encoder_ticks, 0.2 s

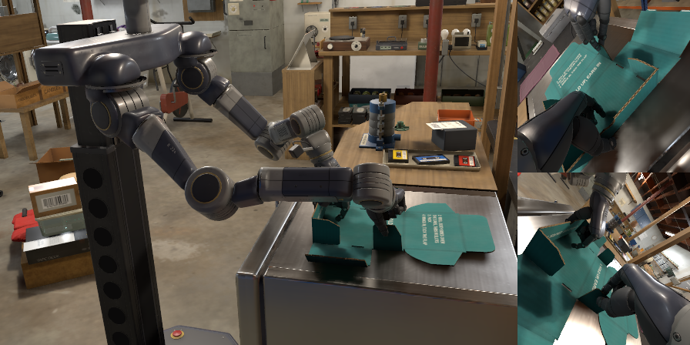R joints 20 66 -43 35 91 -83 -96, 642 -127 906, 20 26 -94, -7 96 25, 0, tips 15 41 124, 17 52 125, 6 44 69, -10 40 61, -21 40 56. L joints 8 48 -55 86 26 -93 36, 499 1 873, -22 5 -98, -95 23 22, 27, tips 15 -16 125, 16 -73 125, 6 -43 74, -10 -40 66, -21 -39 59. Torso joints 559. Base. Camera 693 -1168 1438, -28 89 -36, 96 29 -5
2280,2801,1558,2443,3083,1104,951,0,15,41,124,17,52,125,6,44,69,-10,40,61,-21,40,56,2142,2594,1427,3028,2344,986,2462,27,15,-16,125,16,-73,125,6,-43,74,-10,-40,66,-21,-39,59,559,0,0,2048

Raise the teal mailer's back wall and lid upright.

2306,2776,1555,2514,3072,1109,969,0,20,73,106,24,20,106,6,44,67,-10,40,59,-21,40,54,2137,2589,1423,2998,2349,994,2455,41,14,-19,124,15,-107,122,6,-44,74,-10,-41,66,-21,-39,60,558,0,0,2048
